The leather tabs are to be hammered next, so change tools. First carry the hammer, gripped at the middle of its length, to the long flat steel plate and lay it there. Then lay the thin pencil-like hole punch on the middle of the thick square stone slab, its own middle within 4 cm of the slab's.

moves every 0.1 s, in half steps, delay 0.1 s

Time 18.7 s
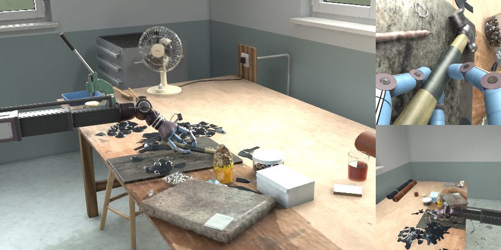C519 R494685716575562477504461408021t500481646i521510646m487505646e424647722

Rt500499500i501501500m499501500
Rt500498499i502501500m499501499
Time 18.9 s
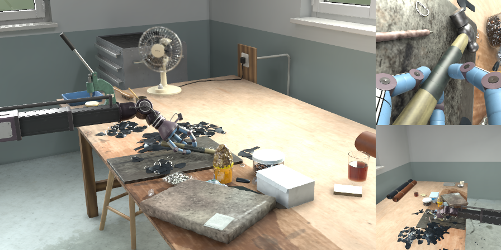C519 R494685716574563477505461408023t500480647i521510646m486506646e425646722

Rt500498499i502501500m499501499
Rt500494499i506504500m492505499
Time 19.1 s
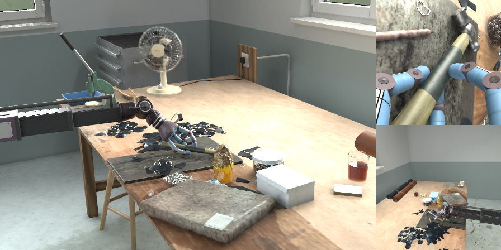C519 R494685716574563477505462408026t500479647i522511646m485507646e425646722

R500500500t500487500i510507500m484510500
R500498500499500498500t500486500i507506500m483512499
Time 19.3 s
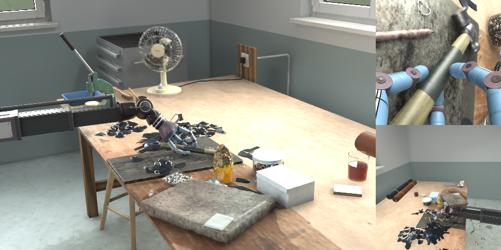C519 R494685716574564478505462408031t500476646i524512646m482508646e425646722

R500496500498500497500t500491500i503503500m489508500
R500492500497500495500t500498500i499501500m498502500
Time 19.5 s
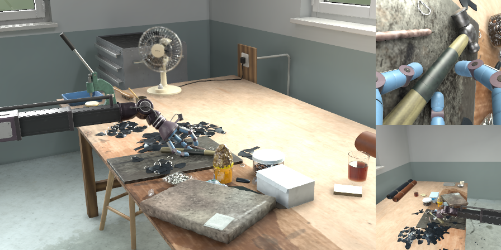C519 R494685716574564478505462408050t500467646i530516646m472515646e425646722

R500490500498500492500m502499501
R500488500498500492500t500502501
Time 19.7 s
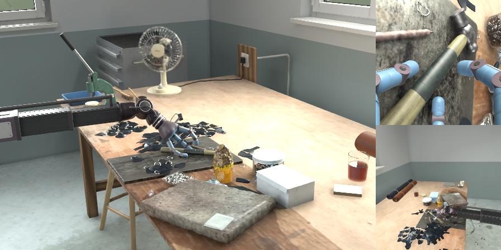C519 R494685716575563477505461408056t500464646i530517646m468518646e425646722

hold
Rt500501500
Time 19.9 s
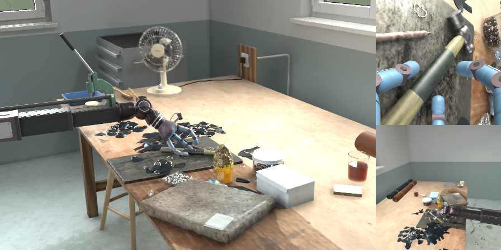C519 R494684716576560477504460408053t500465646i530517646m469517646e424646722

Rm501500500
hold
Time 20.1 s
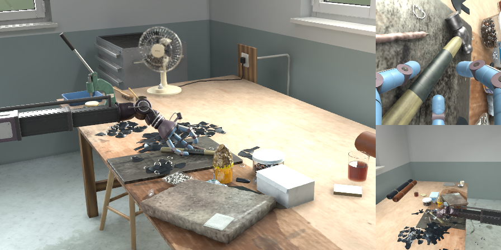C519 R494683716577559476503460409052t500466646i529517646m470517647e424647722

hold
R500496500
R500486500e500486500
R500470500e500470500
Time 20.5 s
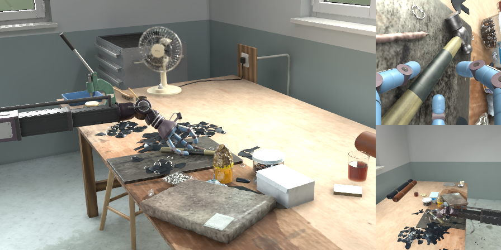C519 R494683716577560476503460409052t500466646i529517646m471517646e424646722

R500452500e497456499
R500438500e496446500
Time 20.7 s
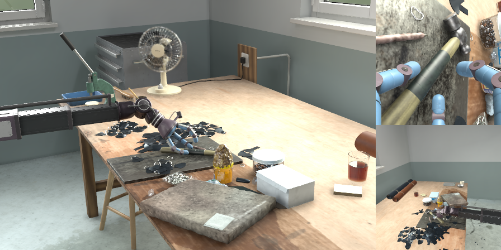C519 R494681716577560476503460409052t500466646i529517646m471517646e424644722

R500432500e494444501
R500432500e496444500
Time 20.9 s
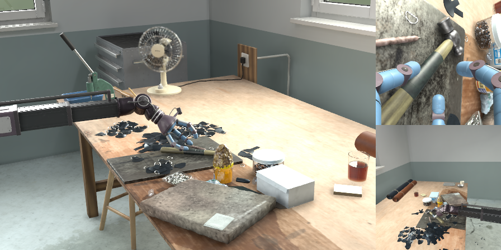C519 R494676716577559476503460409052t500466646i529517646m471517646e423640722

R500434500e497444499
R500444500e502444499
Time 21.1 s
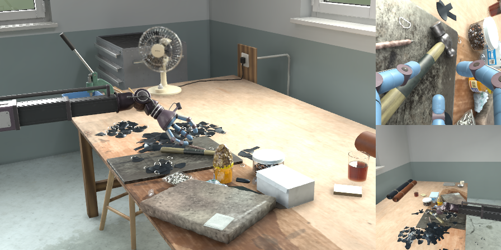C519 R494671716578559476503459409052t500466646i529517646m471517646e423635722

R500460500e503454498
hold
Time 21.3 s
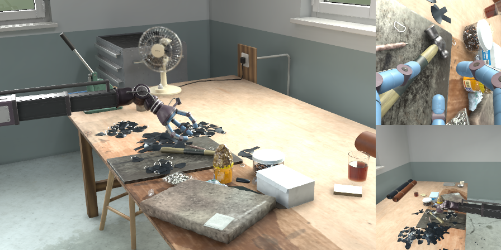C519 R494666716578558476503459409052t500466646i529517646m471517646e423630722

hold
hold
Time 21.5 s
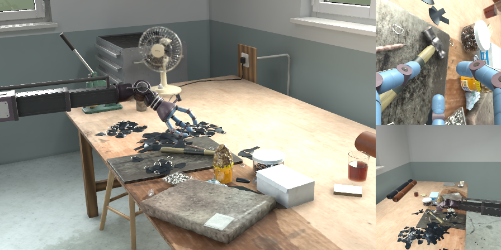C519 R494663716577560476503460408052t500466646i529517646m471517646e424627722

hold
hold
R501502506504506500500t500504500i496498500m504497500
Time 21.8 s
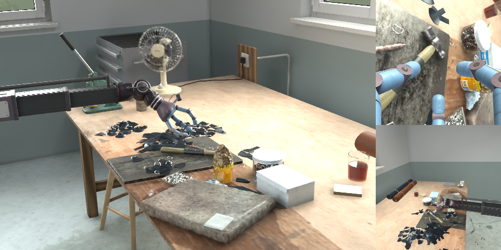C519 R494663716577560476503460408052t500466646i529517646m471517646e424627722

R504506511510514501500
R506512519515524503500t500504500i496498500m504498500
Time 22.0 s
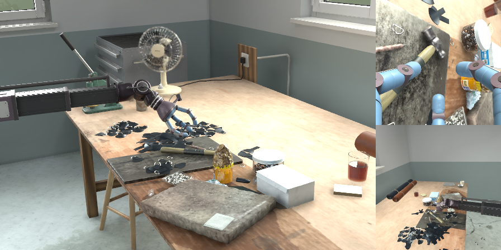C519 R494664716576560476502461408048t500468646i528516646m472516647e424627723

R511516524518532504500i497498499m504498499
R510518526521536504500t500510497i488492495m513493495
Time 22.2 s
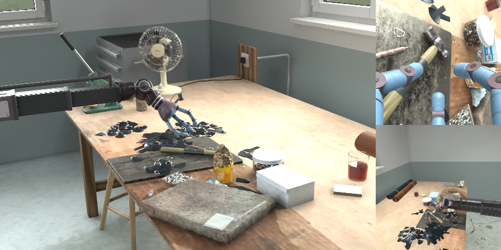C519 R495665718574562473495465406043t500470646i526515646m474515646e425627725

R510518526523536503500t500502500i498498500m502499500
R510520526523536503500t500508498i491495497m509495497
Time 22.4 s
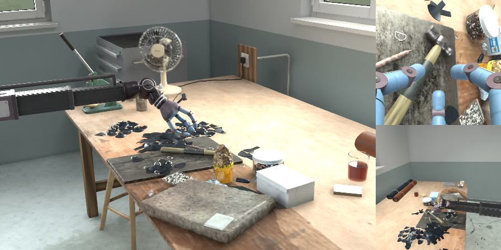C519 R496666720570564469485471405031t500475645i520511644m481511644e429627729

R510520526524536505500t500496502i505503503m494503503
R510522526524536505500t500497501m495503502
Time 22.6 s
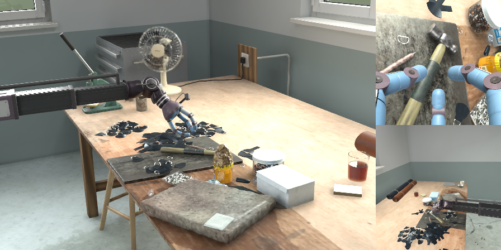C519 R496668722566567467476477406027t500477645i518510644m482510644e432627733

R510522526523536503500
R512522525521536504500
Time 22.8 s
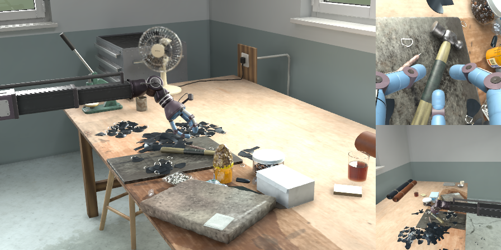C519 R497670725561571465466484407036t500473646i522513646m478513646e436626736

R513522527521536504500
R512522525524536505500
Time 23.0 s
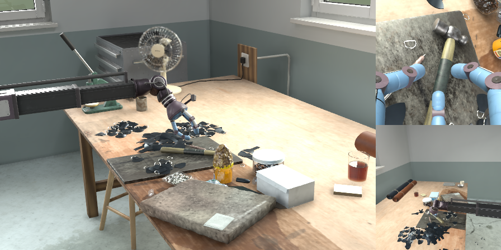C519 R498672727557574463456489411039t500472646i524514647m476514647e439627739

R510520526523534503500
R507516521518528504500
